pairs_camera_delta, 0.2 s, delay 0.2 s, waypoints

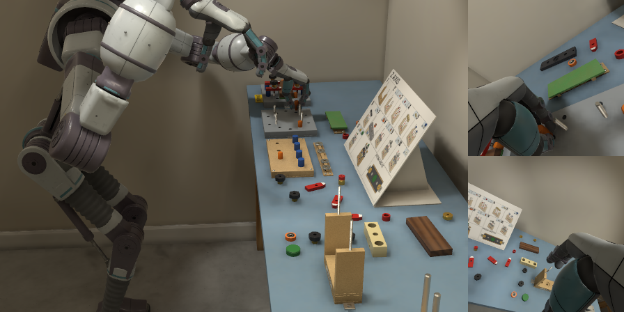R -7 -210 1497, 4 90 43, 97 6 -22, 119, tips 21 -14 152, 30 130 154, 6 130 155. L 230 -193 2372, 5 85 52, -96 19 -22, 4, tips 21 -45 152, 34 -68 154, 8 -72 154. Base. Camera 1696, -3 -91 -42

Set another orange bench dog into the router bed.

R: position x=+0 y=+0 z=+0 rotation rx=-0.2 ry=-0.1 rz=+0.2 thumb thumb_x=+0 thumb_y=+0 thumb_z=+0 index index_x=+0 index_y=+0 index_z=+0 middle middle_x=+0 middle_y=+0 middle_z=+0 | L: position x=-1 y=+3 z=+2 rotation rx=+0.1 ry=+0.2 rz=-0.4 grip=-4 thumb thumb_x=+0 thumb_y=-6 thumb_z=-2 index index_x=-1 index_y=+3 index_z=-1 middle middle_x=+0 middle_y=+4 middle_z=-2
